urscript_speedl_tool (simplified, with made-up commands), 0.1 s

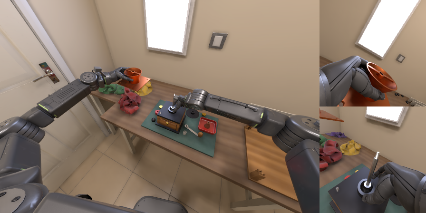R 86 434 432, -43 90 8, 18 0 98, 31, tips 12 9 104, 12 68 105, 5 37 55, -9 35 49, -18 34 44. L -144 283 524, 97 23 -2, -6 15 -99, 61, tips 12 -1 105, 17 -81 107, 3 -68 107, -10 -70 102, -24 -82 89. Base. Camera 574, 0 71 71, 100 0 0

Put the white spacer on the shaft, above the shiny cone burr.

right: speedl(in_tool([-0.110, -0.129, -0.087, 0.00, 0.00, 0.00]), a=5)
right: rq_move(229)
right: set_thumb([0.001, 0.047, -0.010])
right: set_index([0.002, -0.049, -0.010])
right: set_middle([0.000, 0.003, -0.031])
right: set_ring([0.001, 0.012, -0.023])
right: set_little([-0.007, 0.012, -0.016])
left: speedl(in_tool([0.000, 0.000, 0.000, 0.00, 0.00, 0.00]), a=5)
left: rq_move(110)
left: set_thumb([0.000, 0.000, 0.000])
left: set_index([0.000, 0.000, 0.000])
left: set_middle([0.000, 0.000, 0.000])
left: set_ring([0.000, 0.000, 0.000])
left: set_little([0.000, 0.000, 0.000])
set_base([0.000, 0.000, 0.00])
